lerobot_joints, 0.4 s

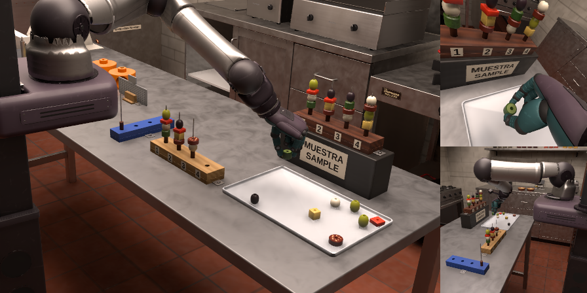R joints -27 88 -68 109 137 53 -60, 541 -189 101, 13 16 -98, 77 -64 0, 9, tips 15 30 125, 16 62 126, 7 45 64, -10 42 56, -22 42 51. Torso joints 862. Base. Camera -319 -1090 657, 54 74 -41, 82 -57 5
{"j1.pos": -27.5, "j2.pos": 87.7, "j3.pos": -67.7, "j4.pos": 109.0, "j5.pos": 136.8, "j6.pos": 53.0, "j7.pos": -59.6, "grip.pos": 9, "thumb_x.pos": 15.1, "thumb_y.pos": 29.6, "thumb_z.pos": 124.6, "index_x.pos": 15.5, "index_y.pos": 62.0, "index_z.pos": 125.8, "middle_x.pos": 6.8, "middle_y.pos": 44.9, "middle_z.pos": 63.6, "ring_x.pos": -9.7, "ring_y.pos": 42.1, "ring_z.pos": 56.1, "little_x.pos": -21.9, "little_y.pos": 41.9, "little_z.pos": 51.2, "t1.pos": 862.2, "forward.pos": 0.0, "left.pos": 0.0, "turn_left.pos": 0.0}

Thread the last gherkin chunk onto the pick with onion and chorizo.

{"j1.pos": -34.1, "j2.pos": 85.6, "j3.pos": -71.1, "j4.pos": 121.1, "j5.pos": 137.2, "j6.pos": 71.5, "j7.pos": -77.1, "grip.pos": 0, "thumb_x.pos": 16.0, "thumb_y.pos": 38.9, "thumb_z.pos": 122.5, "index_x.pos": 16.8, "index_y.pos": 53.6, "index_z.pos": 122.8, "middle_x.pos": 6.8, "middle_y.pos": 45.3, "middle_z.pos": 63.1, "ring_x.pos": -9.8, "ring_y.pos": 42.2, "ring_z.pos": 55.9, "little_x.pos": -21.5, "little_y.pos": 41.9, "little_z.pos": 51.3, "t1.pos": 857.8, "forward.pos": -0.1, "left.pos": 0.0, "turn_left.pos": 0.0}
